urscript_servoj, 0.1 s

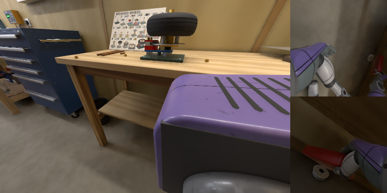R joints 41 3 78 57 36 19 -23, 173 -668 207, 1 -62 -79, -4 -79 62, 3, tips 15 33 123, 23 53 123, 5 48 121, -10 44 56. L joints 63 -3 -29 51 63 -77 45, 400 -127 248, -66 -75 0, -26 22 94, 96, tips 15 26 115, 22 -118 116, 4 -119 117, -12 -120 113. Torso joints 16. Base. Head -69 31. Camera 239 -84 909, 31 -79 -52, -93 -36 0
servoj([0.7236, 0.0494, 1.3625, 0.9868, 0.6264, 0.3289, -0.3939]) # right
rq_move(248) # right
set_thumb([0.015, 0.033, 0.123]) # right
set_index([0.023, 0.053, 0.123]) # right
set_middle([0.005, 0.048, 0.121]) # right
set_ring([-0.010, 0.044, 0.056]) # right
servoj([1.0951, -0.0532, -0.5083, 0.8878, 1.0993, -1.3354, 0.7857]) # left
rq_move(0) # left
set_thumb([0.015, 0.026, 0.115]) # left
set_index([0.022, -0.118, 0.116]) # left
set_middle([0.004, -0.119, 0.117]) # left
set_ring([-0.012, -0.120, 0.113]) # left
set_torso([0.016])
set_base([0.000, 0.000, 0.0000])
set_head([-1.1997, 0.5489])

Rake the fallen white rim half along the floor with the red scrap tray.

servoj([0.7448, 0.1230, 1.3957, 0.9211, 0.6385, 0.2525, -0.4221]) # right
rq_move(255) # right
set_thumb([0.018, 0.065, 0.109]) # right
set_index([0.022, 0.047, 0.121]) # right
set_middle([0.005, 0.035, 0.113]) # right
servoj([1.0962, -0.0537, -0.5080, 0.8850, 1.0998, -1.3347, 0.7836]) # left
set_thumb([0.014, 0.027, 0.115]) # left
set_index([0.022, -0.118, 0.115]) # left
